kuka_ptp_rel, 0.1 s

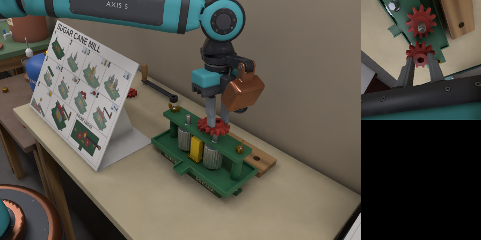R joints 38 10 85 -8 80 61, 605 -467 187, -2 -15 -99, 99 -14 0, 27. Base. Camera 172 -875 591, 51 64 -57, 80 -60 4

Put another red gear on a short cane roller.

PTP_REL {A1 -0.01, A2 0.02, A3 0.06, A4 0.00, A5 -0.07, A6 0.02}
GRIP(0.3)
